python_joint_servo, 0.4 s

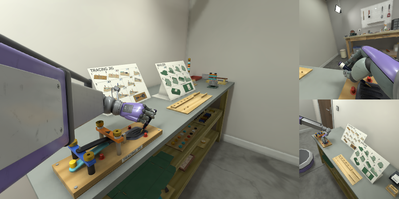R joints 54 72 284 -71 -94 163, 294 -712 89, -39 -71 -58, -92 26 30, 11, tips 14 32 122, 23 59 122, 6 56 123, -8 28 64, -17 31 56. Torso joints 704. Base. Camera 42 -193 358, 42 -85 -32, -90 -44 -1
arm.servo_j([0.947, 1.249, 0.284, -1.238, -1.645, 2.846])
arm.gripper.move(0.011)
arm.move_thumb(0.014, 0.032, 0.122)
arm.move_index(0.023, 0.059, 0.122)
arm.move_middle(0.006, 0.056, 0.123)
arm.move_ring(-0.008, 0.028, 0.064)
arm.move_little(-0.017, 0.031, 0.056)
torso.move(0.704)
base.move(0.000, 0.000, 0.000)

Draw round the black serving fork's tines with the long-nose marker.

arm.servo_j([0.964, 1.248, 0.296, -1.270, -1.632, 2.868])
arm.gripper.move(0.000)
arm.move_thumb(0.014, 0.048, 0.116)
arm.move_index(0.023, 0.057, 0.122)
arm.move_middle(0.006, 0.045, 0.116)
arm.move_ring(-0.008, 0.029, 0.064)
arm.move_little(-0.016, 0.031, 0.057)
